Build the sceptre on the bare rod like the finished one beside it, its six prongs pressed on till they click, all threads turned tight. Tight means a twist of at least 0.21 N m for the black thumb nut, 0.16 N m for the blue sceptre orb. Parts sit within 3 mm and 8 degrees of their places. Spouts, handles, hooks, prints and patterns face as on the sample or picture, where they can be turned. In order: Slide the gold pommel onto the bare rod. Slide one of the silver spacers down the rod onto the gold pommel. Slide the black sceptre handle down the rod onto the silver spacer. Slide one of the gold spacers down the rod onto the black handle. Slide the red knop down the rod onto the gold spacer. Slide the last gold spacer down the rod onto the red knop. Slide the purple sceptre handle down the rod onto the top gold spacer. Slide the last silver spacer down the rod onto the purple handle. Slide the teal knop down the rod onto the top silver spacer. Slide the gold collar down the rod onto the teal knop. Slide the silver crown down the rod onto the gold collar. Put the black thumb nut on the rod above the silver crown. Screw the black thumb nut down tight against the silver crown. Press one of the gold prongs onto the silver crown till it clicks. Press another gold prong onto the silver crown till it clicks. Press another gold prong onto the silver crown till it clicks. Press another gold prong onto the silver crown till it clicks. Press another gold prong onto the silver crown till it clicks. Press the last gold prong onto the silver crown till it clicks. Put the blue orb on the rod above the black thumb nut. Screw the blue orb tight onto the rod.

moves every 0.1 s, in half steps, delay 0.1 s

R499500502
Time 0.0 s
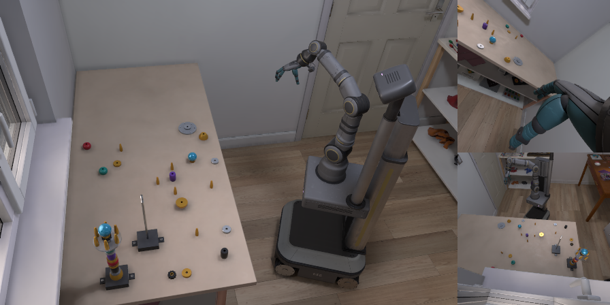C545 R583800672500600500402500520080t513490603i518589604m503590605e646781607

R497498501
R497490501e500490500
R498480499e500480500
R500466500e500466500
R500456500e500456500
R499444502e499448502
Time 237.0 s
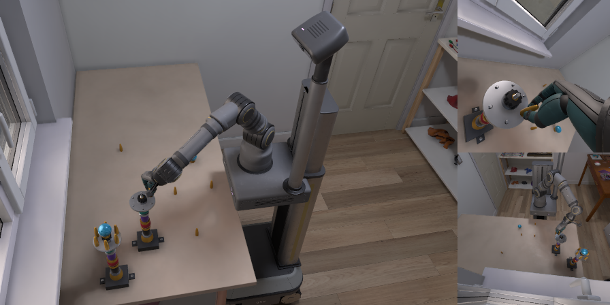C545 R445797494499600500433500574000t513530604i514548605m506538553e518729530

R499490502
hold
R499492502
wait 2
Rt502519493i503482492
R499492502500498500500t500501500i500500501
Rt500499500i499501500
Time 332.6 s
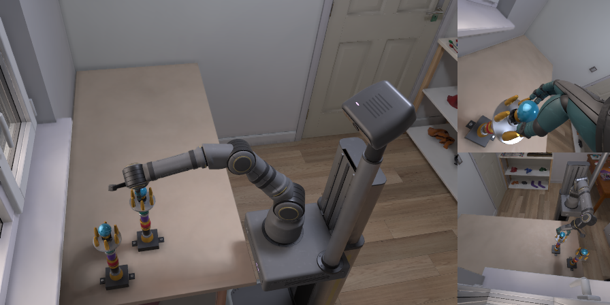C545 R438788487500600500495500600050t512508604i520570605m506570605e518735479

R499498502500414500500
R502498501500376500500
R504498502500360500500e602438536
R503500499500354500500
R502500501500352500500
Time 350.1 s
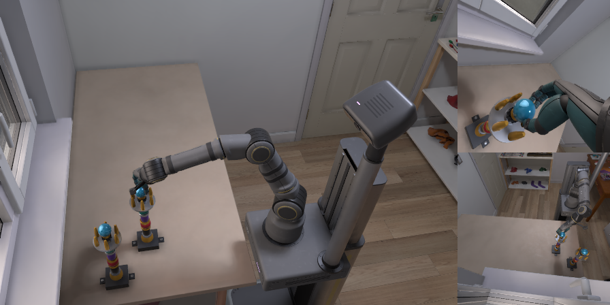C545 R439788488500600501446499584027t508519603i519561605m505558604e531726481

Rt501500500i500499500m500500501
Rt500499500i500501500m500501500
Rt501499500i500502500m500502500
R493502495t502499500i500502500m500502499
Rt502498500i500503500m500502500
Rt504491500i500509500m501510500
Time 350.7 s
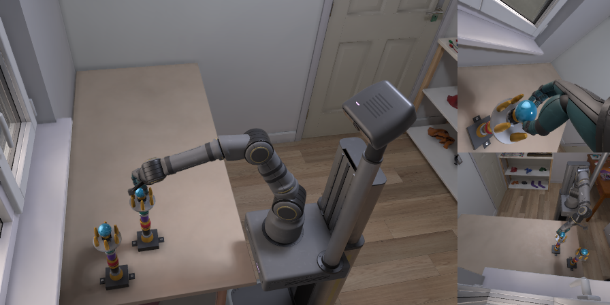C545 R438788488499600500447499585032t506516603i519563605m505561604e530726481

R498500499500492500500t506490501m501511501
R500500500500468500500t506492501i500504500
R500498500500438500500t504505501i501496500m500497501
R500500500500414500500t501507500m500495500
R500498500500408500500i500495500m500495500
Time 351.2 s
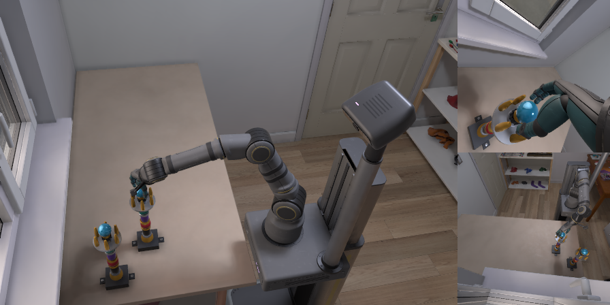C545 R438788487500600500432500574046t513510605i520568605m506569605e534724482

R499498502500430500500t500505500i500495500m500495500
Rt500504500i500495500m500495500
R499498502500482500500t500504500i500495500m500495500
R499500502500500500500t500498500i500496500m500495500
R500500500500528500500t500503500i500499500m500498500
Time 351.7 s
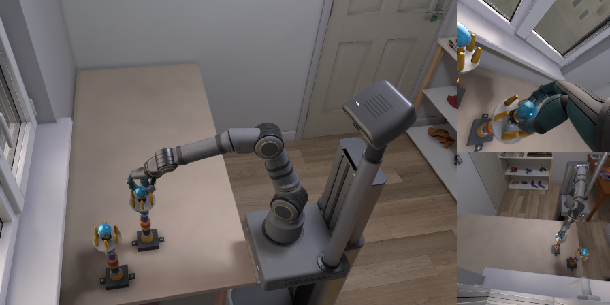C545 R438788487500600500410500544034t513515605i520562605m506562605e539722484

R500500500500558500500t500512498i499496499m500496498
R500500500500582500500t501520495i499493498m499493497
R500500500500588500500t502521495i499491498m499491497
R499500502502568501500t504520495i499490498m499489497
Rt507519495i498490498m500488497
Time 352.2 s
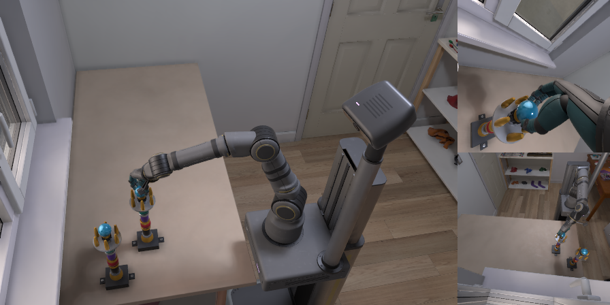C545 R438788487500600500434500575030t508518604i521560605m505562605e532725481

Rt510519495
R499502502500506500500t512520495
R500502500
hold
Rt513520495
R498502499498512499500e489506506
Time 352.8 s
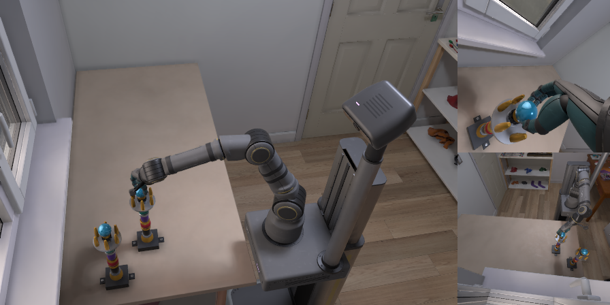C545 R438787487499600501443499582030t507518604i521560605m506561605e531725480

R498502499498530499500t514521494
R498502499498538499500
hold
R496502498500518500500
Rt515521495i497490498
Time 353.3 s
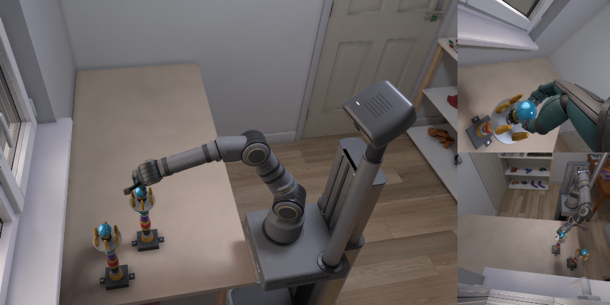C545 R438787488500600501457499590029t508518604i521560605m506560605e528727480

hold
hold
R494504498498520499500
R495504496498536499500
R495504496498538499500
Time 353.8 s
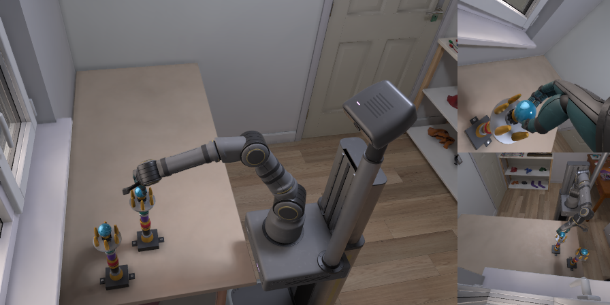C545 R439787488500600501465499594029t508518604i520560605m506559605e526728480

hold
hold
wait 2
Rt511516496i498492498m499493497
R494504498t504505499i499497499m499497499
Rt500499500i500501500m500501500
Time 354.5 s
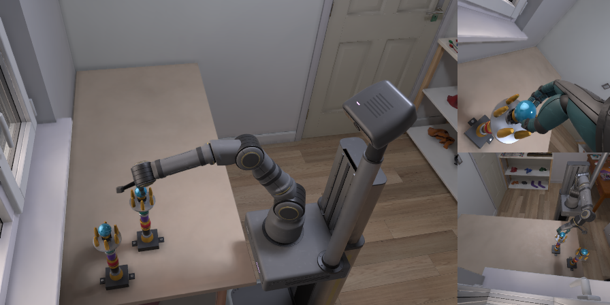C545 R438787488500600500475499597029t509518604i520560605m506560605e523730479

Rt500499500i500501500m501501500
Rt501498500i500502500m501502500
Rt501498500i500502500m500502500
Rt502494500i500506500m500506500
Rt504490500i500509500m500510500
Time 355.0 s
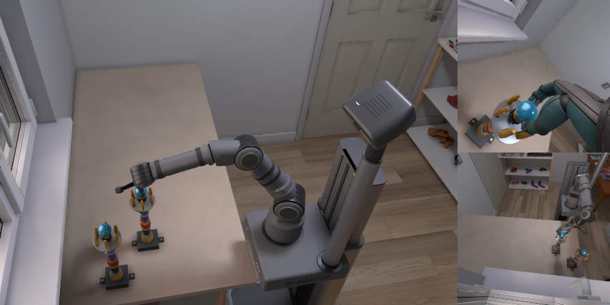C545 R438788487500600500475500597036t508515604i520563605m506563605e523730479

Rt504493500i500507500
Rt503497500i500503500m500504500
R499490502
R499466502m499499500
R502436496t501497500i500504500m499503500
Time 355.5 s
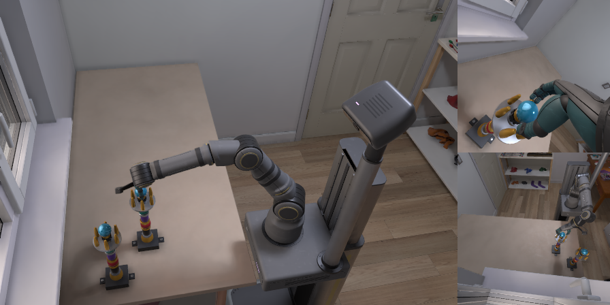C545 R438787487500600500475500597051t512507604i520571605m506572605e523730479

R506410485t500491500i500510500m500509500
R513408464m500509500
R525438430
R534472402
R540502382
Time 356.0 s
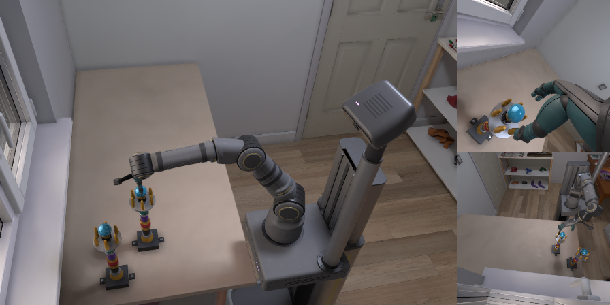C545 R440773481500600500475500597068t512499604i520580605m505580605e525729475

R544518380
R543524381
R538524392e500504474
R531520411
R522516436
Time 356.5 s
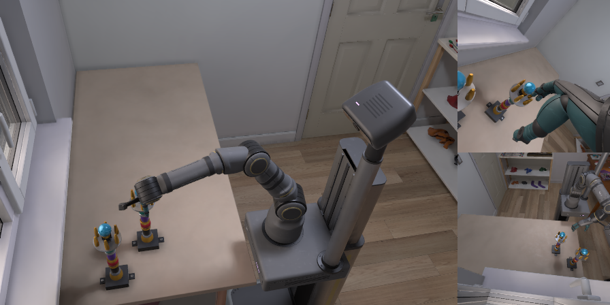C545 R448776458500600500475500597069t512499604i520580605m505581605e526728469

R514508462
R507504483
hold
hold
hold
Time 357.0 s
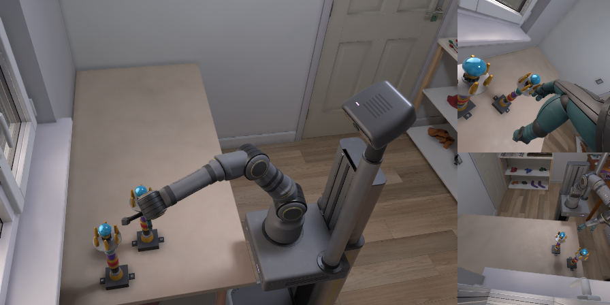C545 R450778452500600500475500597069t512499604i520580605m505581605e526729468

hold
hold
hold
hold
hold
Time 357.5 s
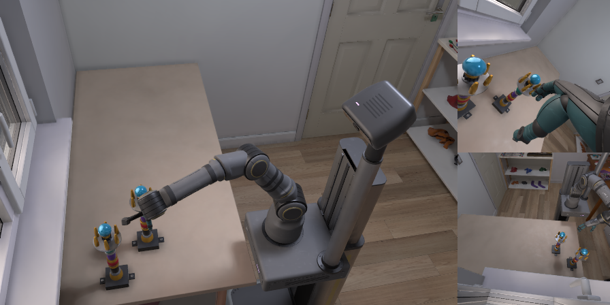C545 R450778452500600500475500597069t512499604i520580605m505581605e526729468

hold
hold
hold
hold
hold
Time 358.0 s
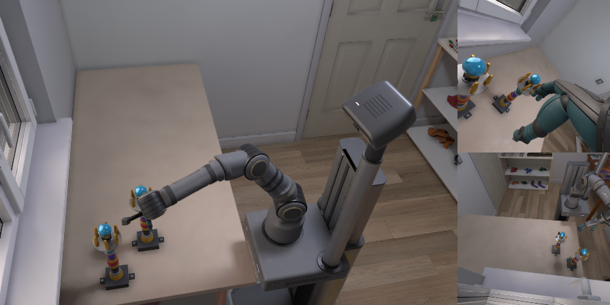C545 R450778452500600500475500597069t512499604i520580605m505581605e526729468

done
